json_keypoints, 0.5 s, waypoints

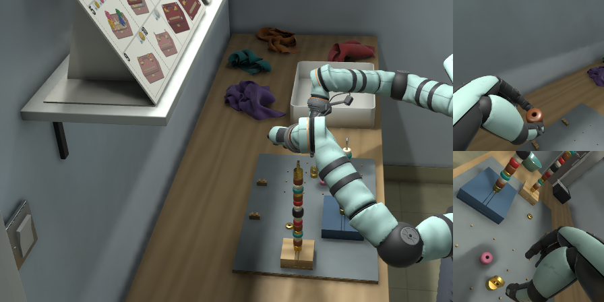R 589 -205 111, 0 0 -100, 30 95 0, 28, tips 13 11 104, 13 67 105, 5 36 63. L 644 83 309, -13 -66 -74, -97 25 -5, 8, tips 13 -26 104, 13 -55 105, 6 -38 53. Base. Camera 516 1463 1176, 17 -83 -54, -98 -17 -5
{"right": {"points": [589.0, -204.7, 231.0, 581.4, -227.4, 111.0, 595.8, -181.7, 111.0], "thumb": [12.8, 11.4, 103.9], "index": [12.9, 67.4, 105.1], "middle": [5.3, 36.4, 62.5]}, "left": {"points": [659.4, 162.7, 397.0, 630.5, 86.5, 307.8, 657.6, 79.6, 309.3], "thumb": [12.7, -25.9, 103.9], "index": [12.8, -54.9, 105.2], "middle": [5.9, -38.0, 53.0]}, "base": [0.0, 0.0, 0.000]}

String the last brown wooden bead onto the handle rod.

{"right": {"points": [588.9, -204.6, 231.0, 581.3, -227.4, 111.0, 595.8, -181.4, 111.1], "thumb": [12.9, 11.5, 103.9], "index": [12.9, 66.9, 105.0], "middle": [5.3, 36.2, 62.0]}, "left": {"points": [540.7, 83.5, 415.4, 512.1, 16.8, 319.2, 531.3, 11.3, 319.5], "thumb": [13.6, -35.6, 101.2], "index": [14.2, -45.1, 102.7], "middle": [5.9, -38.0, 52.8]}}
